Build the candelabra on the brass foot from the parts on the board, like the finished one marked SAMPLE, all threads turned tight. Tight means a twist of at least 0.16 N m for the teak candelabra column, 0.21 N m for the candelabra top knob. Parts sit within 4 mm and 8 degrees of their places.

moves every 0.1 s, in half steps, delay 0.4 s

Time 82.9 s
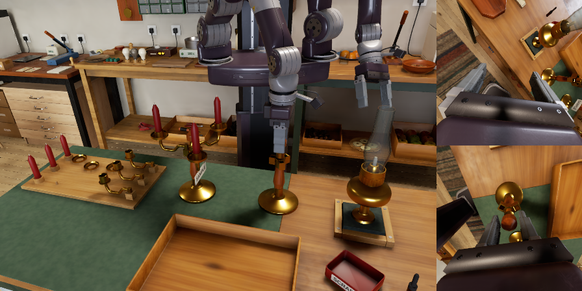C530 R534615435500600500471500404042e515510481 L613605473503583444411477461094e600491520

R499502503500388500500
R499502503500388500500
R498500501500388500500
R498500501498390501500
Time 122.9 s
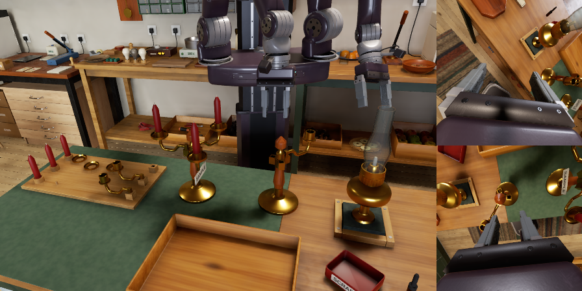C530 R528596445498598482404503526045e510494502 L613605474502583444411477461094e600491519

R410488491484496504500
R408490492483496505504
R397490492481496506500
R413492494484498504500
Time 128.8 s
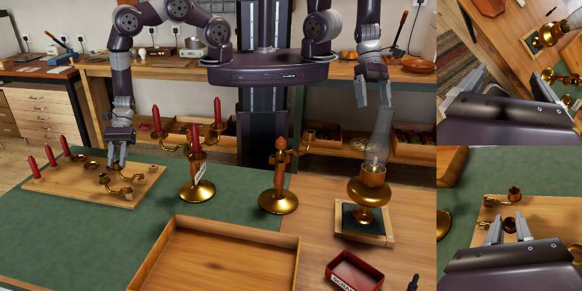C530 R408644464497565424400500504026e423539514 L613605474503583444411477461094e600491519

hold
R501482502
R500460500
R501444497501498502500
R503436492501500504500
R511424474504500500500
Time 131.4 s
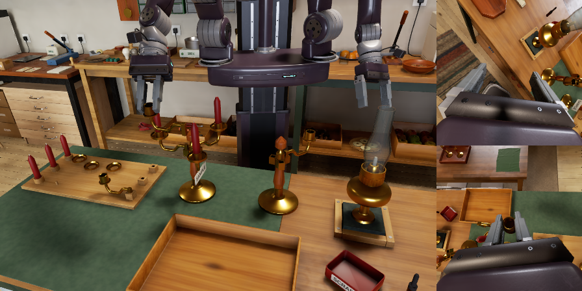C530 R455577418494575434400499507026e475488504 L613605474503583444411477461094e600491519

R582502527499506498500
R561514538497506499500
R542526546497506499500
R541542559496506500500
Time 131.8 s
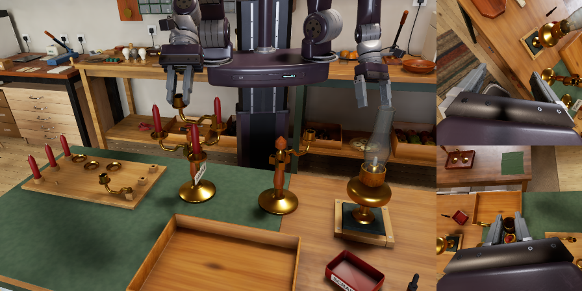C530 R472571415491574434401499512026e485484506 L613605473503583444411477461094e600491519

R545556570496508500500
R543566575496508500500
R540578577494506500500
R534582575494506500500
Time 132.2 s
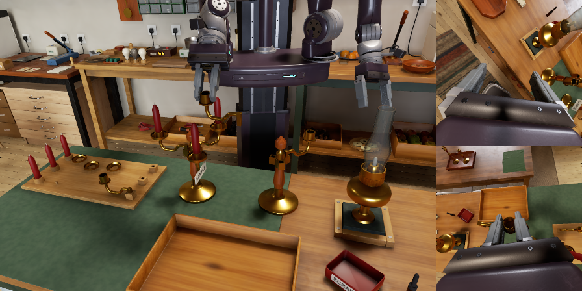C530 R488574423487573433402499518026e492484511 L613605474503583444411477461094e600491519

R534580568493504499500e538534476
R538572545496502500500e545536467 Le502496499
R542564520497502499500
R540548499
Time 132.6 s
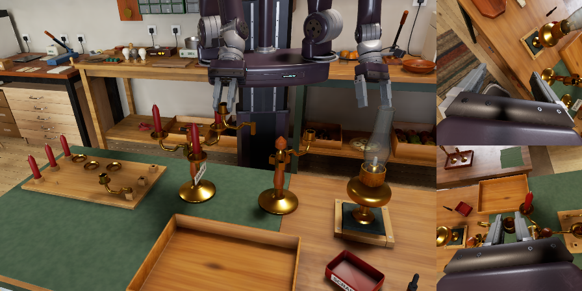C530 R497589439482569430403498523026e497489515 L613605474503583444411477461094e600491519

R535530490
R519514493
hold
hold
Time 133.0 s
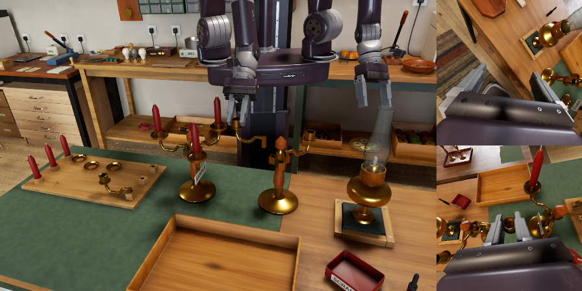C530 R505603447480566428403499526026e506499508 L613605474503583444411477461094e601491519

hold
R499502503
hold
hold
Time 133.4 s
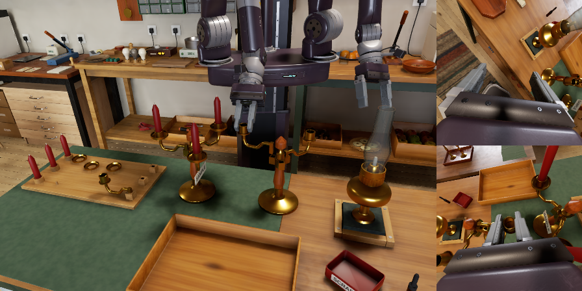C530 R509605445481567428403499525026e511502505 L613605474503583444411477461094e601491519

R496502501
hold
hold
R499502503
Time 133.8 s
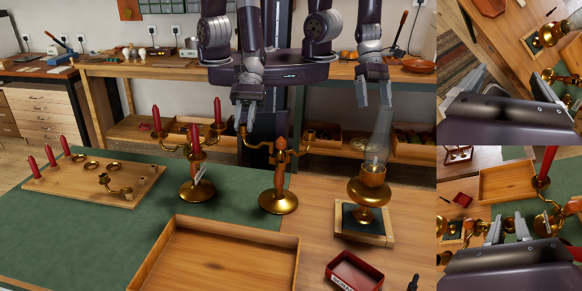C530 R509606445481567428403499525026e511502505 L613605474503583444411477461094e601491519

hold
R501502502
R503504503498500501500
R506508504498498501500
R506508504
R503508503
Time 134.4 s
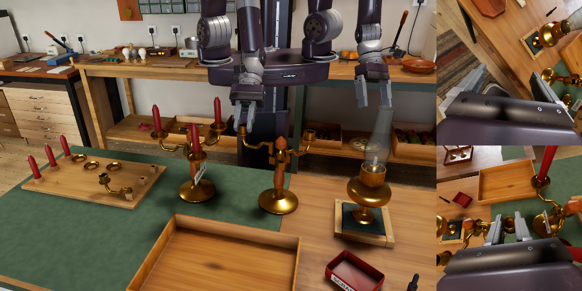C530 R509606445481567428403499525026e510502505 L613605474503583444411477461094e601491519

R501508502498500501500
R499508503
R499508503500500500500
R499508503
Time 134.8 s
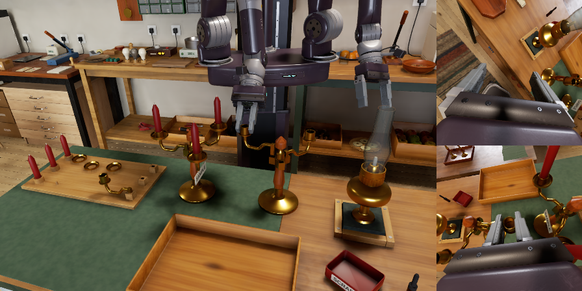C530 R510607446481566427403499524026e512503505 L613605474503583444411477461094e601491519

R498510501
R498512501
R499512503
R499510503
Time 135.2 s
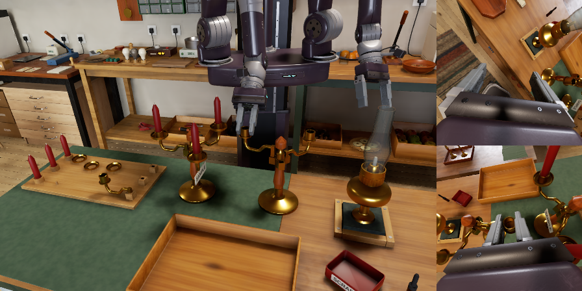C530 R510609446481566427403498525026e513505504 L613605474503583444411477461094e601491519

R499510503
R499510503
R499508503
R498506501
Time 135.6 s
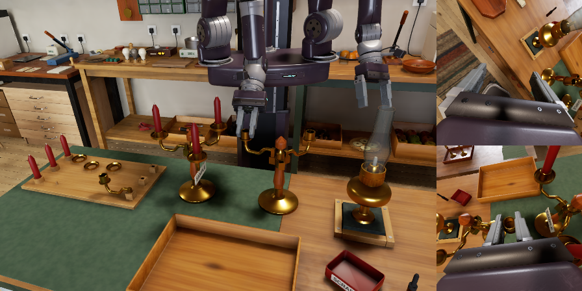C530 R510611446481566427403499525026e513506503 L613605474503583444411477461094e601491519

hold
R499502503
hold
hold
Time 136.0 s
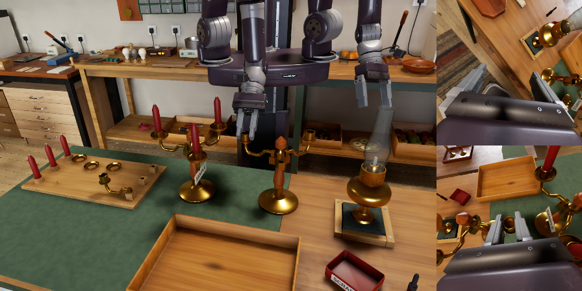C530 R510612446480566427403498525026e514508502 L613605474503583444411477461094e601491519

R499502503500500500519
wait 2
Re490496508
R498488505
R499464509
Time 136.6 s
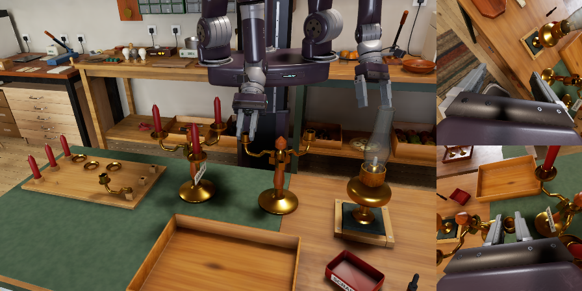C530 R510613446480566427403498525028e514508502 L613605474503583444411477461094e601491519

R495440509504500499500
R480422499512500497500
R459418489518500497500
R438424480522498495500
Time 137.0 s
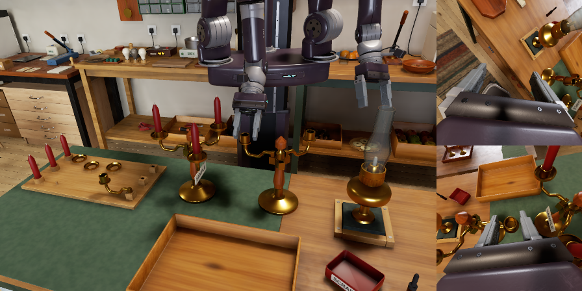C530 R510612446480566427403498525045e513507503 L613605474503583444411477461094e601491519

R419440476519500494505
R409462478516500496500
R416480484510500498503
R426490489504500500500
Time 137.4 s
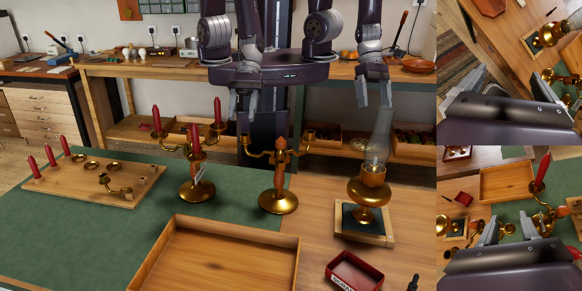C530 R507596446482571432403498524045e504493512 L613605474502583444411477461094e601491519

R426496493503500501503
R412496496504500500500
R397496501
R387498504502502499500
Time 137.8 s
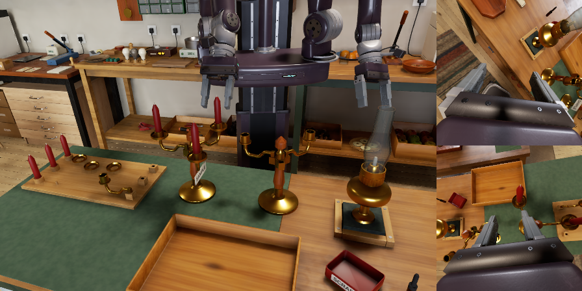C530 R490586441486580441403499523052e493485516 L613605474503583444411477461094e601491519

R392498509
R402500514503500501500
R415502513
R423504512e473504496
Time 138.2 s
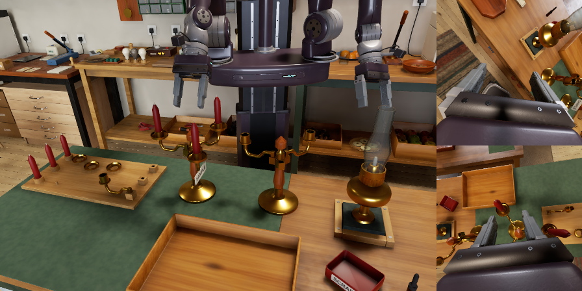C530 R471584440487581443402499522055e486486518 L613605474502583444411477461094e601491519

R418512516499500503500e483496496 Le492498507
R404524519
R402540520496500501500
R414554522
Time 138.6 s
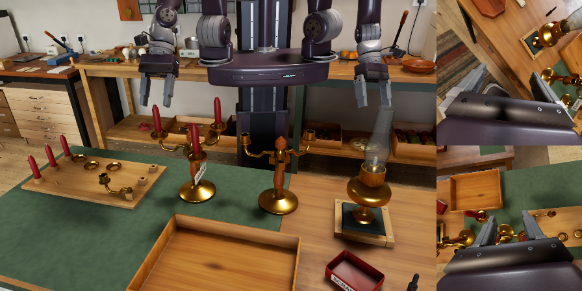C530 R450584442488582445402500522055e480490520 L613605474503583444411477461094e601491519

R435558520494502502500
R456554513
R466560512494500502500
R461574516493500503500
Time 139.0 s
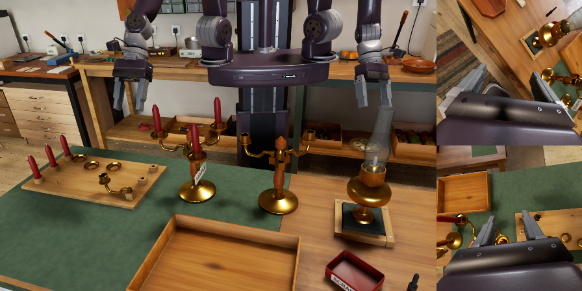C530 R431588445488581443402500521055e471495518 L613605474503583444411477461094e600491519

R455588518491500504500
R452596519486500503500
R452598519484500504500
R455596518483500505500e446578494
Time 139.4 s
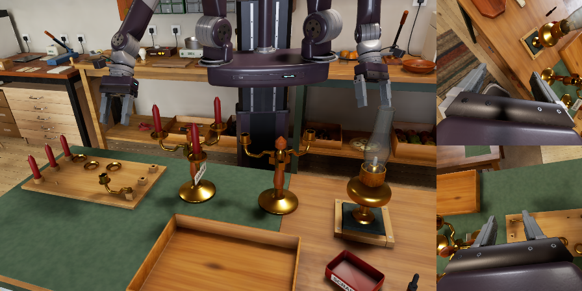C530 R419600448487579440402500521055e463507516 L613605474503583444411477461094e600491519

R465582514484502504500
R474562510487502505500
R486538508
hold
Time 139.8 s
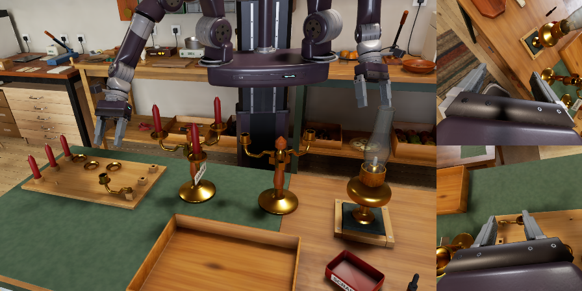C530 R409619451486573433402500520055e455527517 L613605474503583444411477461094e600491519

R503504501
hold
hold
hold
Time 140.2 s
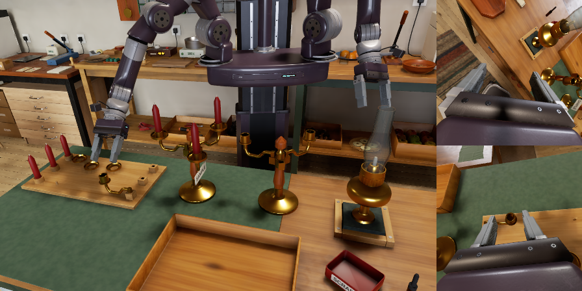C530 R402633454485566426402500520055e447539517 L613605474503583444411477461094e600491519

hold
hold
R502500499
hold
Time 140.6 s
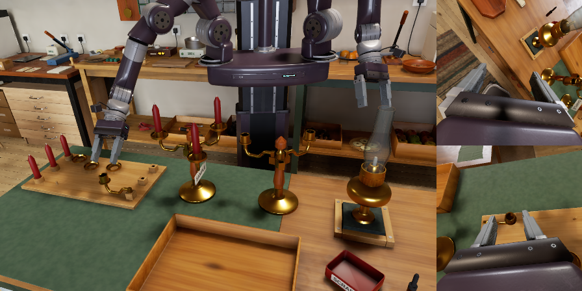C530 R403633454484566427402499521055e447539517 L613605474503583444411477461094e600491519

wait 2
R501520491497500499500
R499538481
R497542477
R497538477
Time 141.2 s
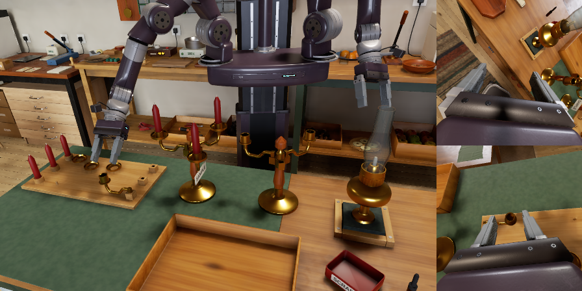C530 R403633453484566427402499521055e447539516 L613605474503583444411477461094e600491519

R499534481
R497526486
R500516494
hold
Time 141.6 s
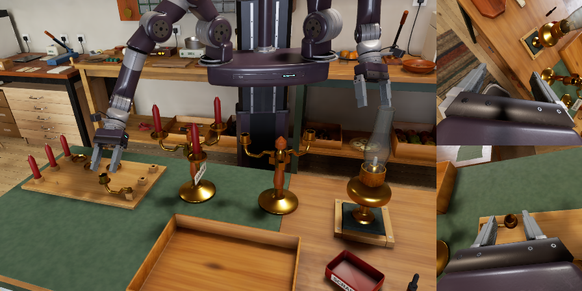C530 R402640449485565426402500521055e445545514 L613605474503583444411477461094e600491519

hold
hold
R503500501500500500460
R503502501500500500460
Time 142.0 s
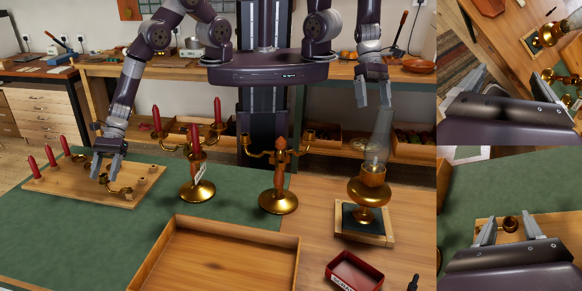C530 R401644447485565426402500521055e444551512 L613605474503583444411477461094e600491519

R501502502500500500460
R501502502500500500490
R501504502500500500490
R500504500501500502490
R500504500501500502490
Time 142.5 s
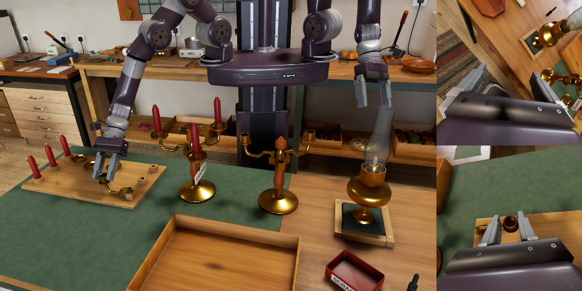C530 R402644447484565426402500521031e444551512 L613605474503583444411477461094e600491519

hold
hold
hold
hold
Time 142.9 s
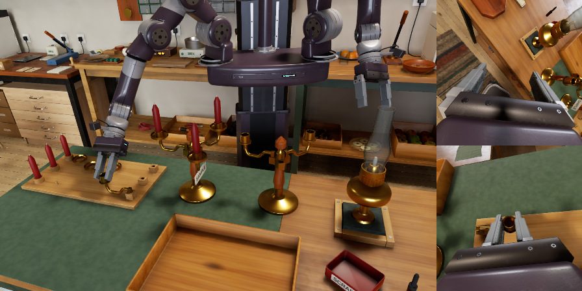C530 R402644447485565426402501521027e444551512 L613605474503583444411477461094e600491519

hold
R501484502501500504500
R501462502
R501444497501500504500
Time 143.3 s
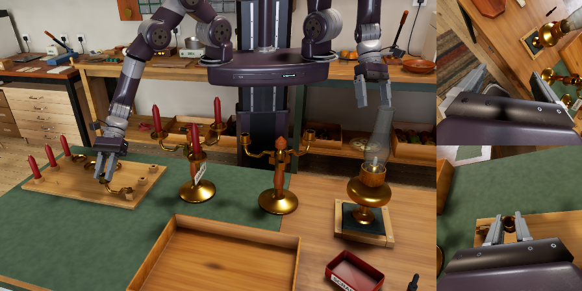C530 R402644447485565425402502521027e443551512 L613605474503583444411477461094e600491519

R506438493501498502500
R524432475501486502500
R544426454500476500500
R558426440500470500500
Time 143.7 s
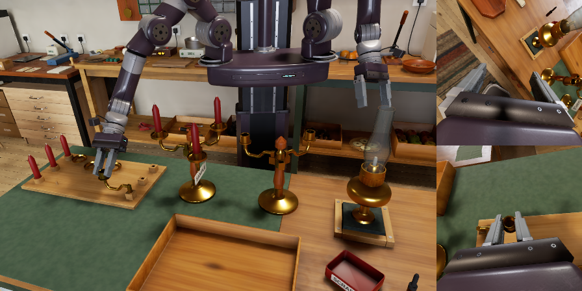C530 R402639447484566426402500521027e445547512 L613605473503583444411477461094e600491519

R563426432498466501500
R568430427497464499500
R568436427499466498500
R563444432499468498500
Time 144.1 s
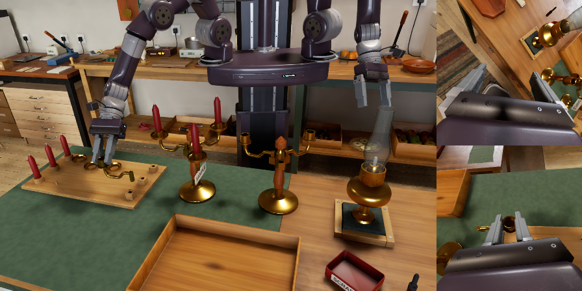C530 R408624440492566426400499509027e448536511 L613605474503583444411477461094e600491519

R557450438497472499500
R551456445498474501500
R551460449500476500500
R562458445499472498500
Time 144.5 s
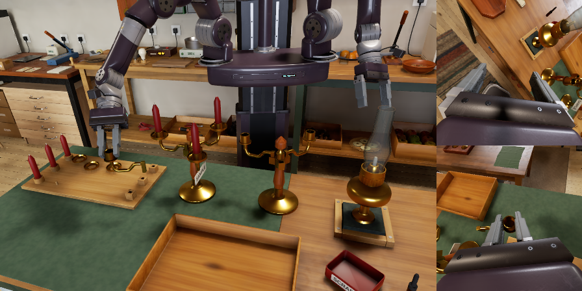C530 R420612426509566426401499487027e451526504 L613605474503583444411477461094e600491519

R575456440497468499500
R586456442498464501500
R591460448498462501500
R586468463499466498500
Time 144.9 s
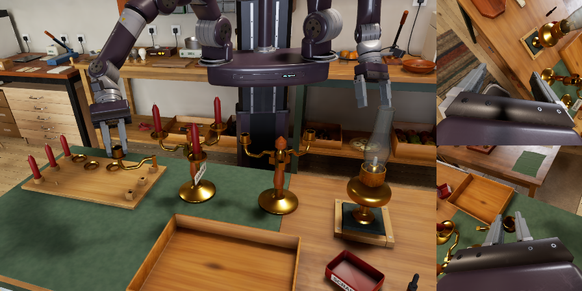C530 R433601412525566430406499465027e453523497 L613605474503583444411477461094e600491519

R576476476499470498500
R573482483497472499500
R577486488497472499500
R594490492500466500500
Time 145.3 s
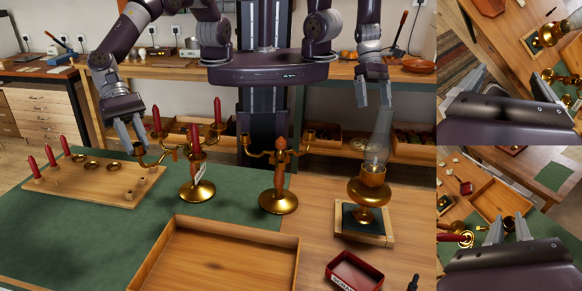C530 R449593401541566438417499444027e457523489 L613605473503583444411477461094e600491519

R608494495500462500500
R615500501499462498500
R609502508499464498500
R589506512500470500500
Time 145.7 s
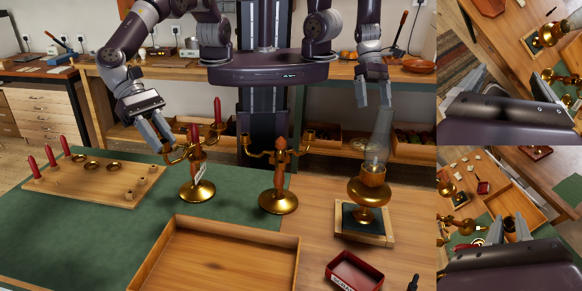C530 R469589396556566450434499425027e462524483 L613605474503583444411477461094e600491519

R577508514500474500500
R578512516499474498500
R588516516499470498500
R600520514500466500500
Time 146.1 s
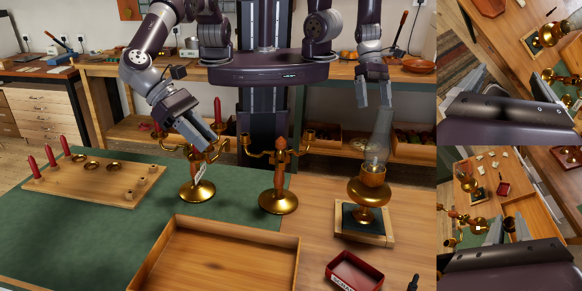C530 R492589396568566467457499410027e470526477 L613605473503583444411477461094e600491519

R608526512500464500500
R609532508499464498500
R602538506499466498500
R577542519499474498500
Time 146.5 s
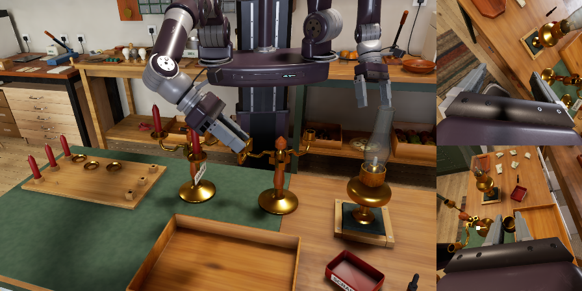C530 R510592398573566482478499403027e477530473 L613605474503583444411477461094e600491519

R548540534499484498500
R521532541499492498500
R503524540
R497514525
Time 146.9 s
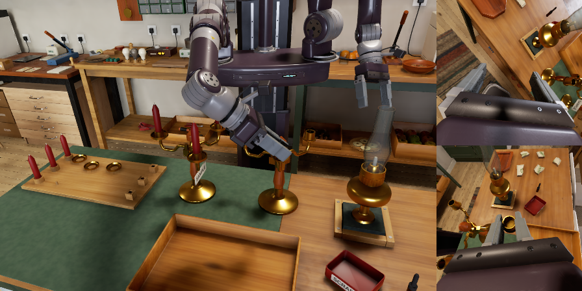C530 R533599400575566503504499400027e488543466 L613605473503583444411477461094e600491519

hold
hold
hold
hold
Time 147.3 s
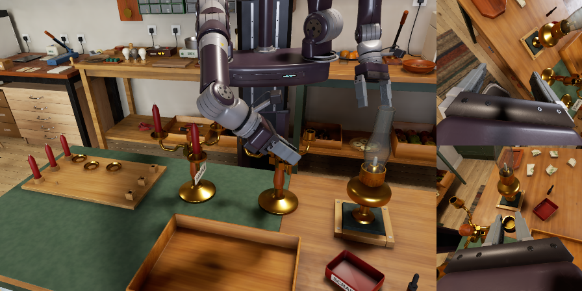C530 R538605407576565506510498400027e492543467 L613605474503583444411477461094e600491519

R498498505
R496498506
hold
R499500503
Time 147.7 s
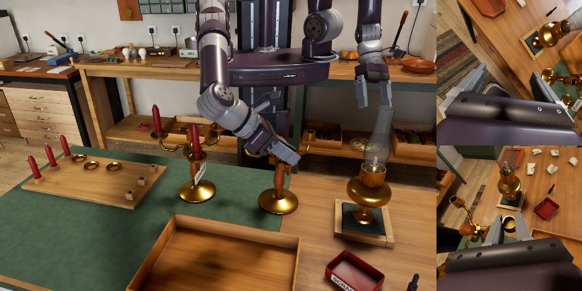C530 R538606408575565507510499400027e492543468 L613605473503583444411477461094e600491519

hold
hold
R498502505
R497504510499498503500
R497508510
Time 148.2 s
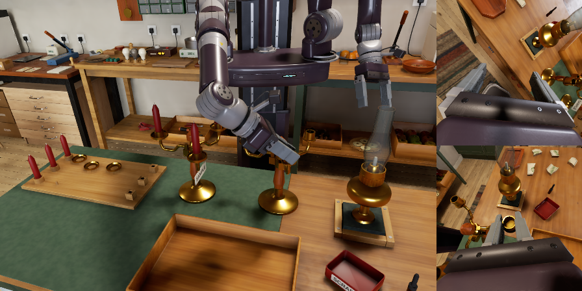C530 R537606408575565506510499400027e492542468 L613605473503583444411477461094e600491519

R499508509
R498508505
R499506503
R499508503
R499510503
